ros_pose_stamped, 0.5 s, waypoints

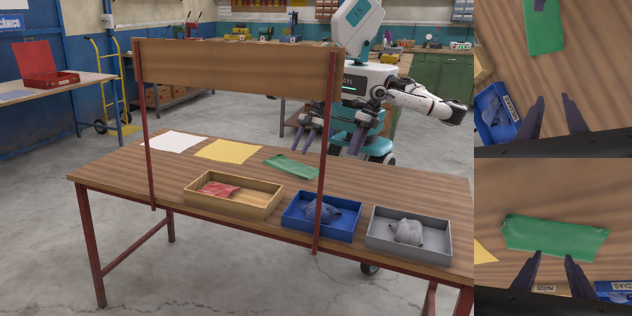R 495 -3 884, 56 0 -83, 0 100 0, 49. L 467 256 941, 32 -12 -94, -95 -2 -32, 37. Base. Camera 1784 999 1523, -62 -68 -39, -74 67 0
right_pose: {position: {x: 0.4953, y: -0.0033, z: 0.8839}, orientation: {x: -0.002, y: 0.956, z: -0.001, w: 0.294}}
right_gripper: {position: 0.0491}
left_pose: {position: {x: 0.4667, y: 0.2559, z: 0.9414}, orientation: {x: -0.696, y: 0.696, z: -0.158, w: 0.073}}
left_gripper: {position: 0.0369}
base: {forward: 0.0000, left: 0.0000, turn_left: 0.000}

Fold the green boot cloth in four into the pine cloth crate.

right_pose: {position: {x: 0.5283, y: -0.0076, z: 0.8592}, orientation: {x: -0.002, y: 0.956, z: -0.001, w: 0.294}}
left_pose: {position: {x: 0.4668, y: 0.2559, z: 0.9412}, orientation: {x: -0.696, y: 0.696, z: -0.158, w: 0.073}}
base: {forward: 0.0000, left: 0.0000, turn_left: 0.001}
